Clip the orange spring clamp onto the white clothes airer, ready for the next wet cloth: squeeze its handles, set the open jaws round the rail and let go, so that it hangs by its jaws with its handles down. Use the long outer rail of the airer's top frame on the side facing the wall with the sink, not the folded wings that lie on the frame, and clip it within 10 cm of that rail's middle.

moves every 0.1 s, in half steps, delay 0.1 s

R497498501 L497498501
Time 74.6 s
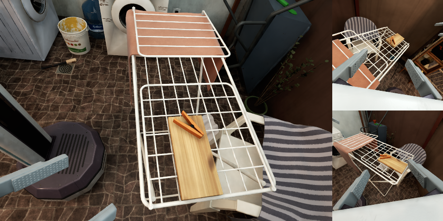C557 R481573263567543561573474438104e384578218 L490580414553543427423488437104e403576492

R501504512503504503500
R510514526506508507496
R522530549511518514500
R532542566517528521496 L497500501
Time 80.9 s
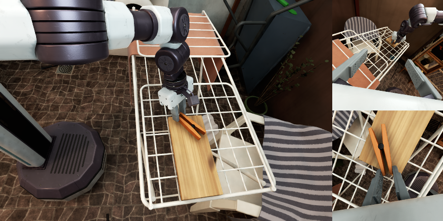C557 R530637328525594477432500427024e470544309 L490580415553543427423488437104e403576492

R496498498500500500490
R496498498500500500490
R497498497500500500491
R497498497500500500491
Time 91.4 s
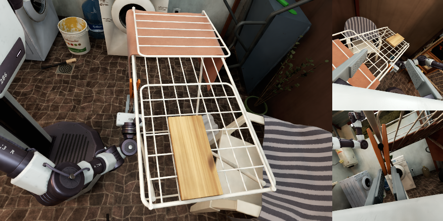C557 R485667376499469595599516506018e444646276 L490580415553543427423488437104e421594489

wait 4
R498496499
R500496500
hold
hold
hold
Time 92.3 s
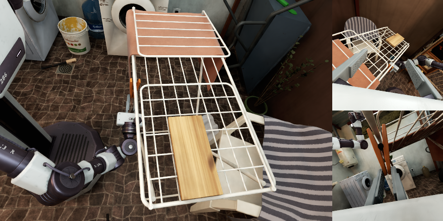C557 R485667376499469595599516506018e444646277 L490580415553543427423488437104e421594489

R496498498500500500540
R496498498500500500540
R497498497500500500538
R499498497
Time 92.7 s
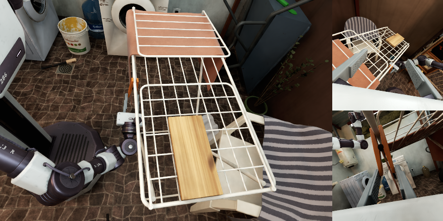C557 R485667376499469595599516506040e444646276 L490580415553543427423488437104e421594489

hold
hold
hold
hold
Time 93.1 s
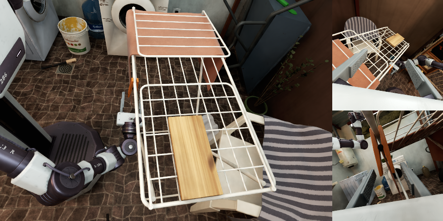C557 R485667376499469595599516506064e444646276 L490580415553543427423488437104e421594489

R496500498
R496512498
R492526499
R478538495
R461542494500500500510
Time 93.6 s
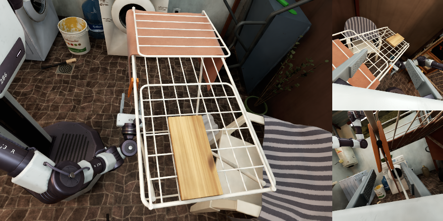C557 R485670376499469595599516506064e443648278 L490580415553543427423488437104e421594489

R439530490
R421512487500500500520
R411500485
R409498484500500500515
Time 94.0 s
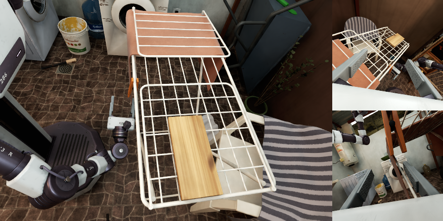C557 R473675375499469595599516506083e439650275 L490580415553543427423488437104e421594489

R414498486
R424498488501498498515
R437498490
R451498492
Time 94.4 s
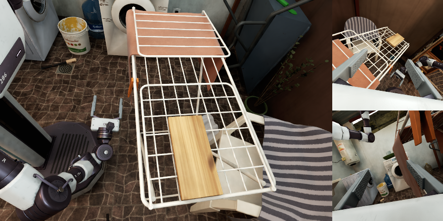C557 R458675373499469595599516506102e437648267 L490580415553543427423488437104e421594489

R470498493
hold
hold
hold
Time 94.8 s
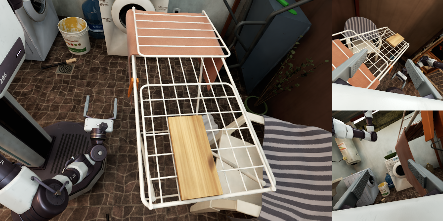C557 R453675372499469595599516506104e435648264 L490580415553543427423488437104e421594489

hold
hold
hold
hold
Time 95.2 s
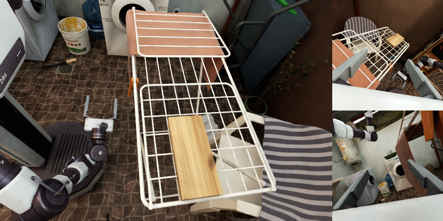C557 R453675372499469595599516507104e435648264 L490580415553543427423488437104e421594489

hold
hold
hold
hold
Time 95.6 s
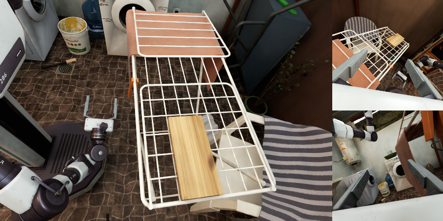C557 R453675372499469595599516507104e435648264 L490580415553543427423488437104e421594489

done
